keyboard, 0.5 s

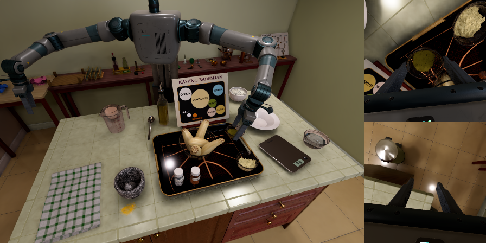R -915 623 865, -15 99 -5, -37 0 93, 64. L 280 667 701, -26 96 5, -16 0 -99, 96. Base. Camera 777, -1 65 76, 100 1 0

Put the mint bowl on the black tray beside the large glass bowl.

L> a28 r1 s39 x10
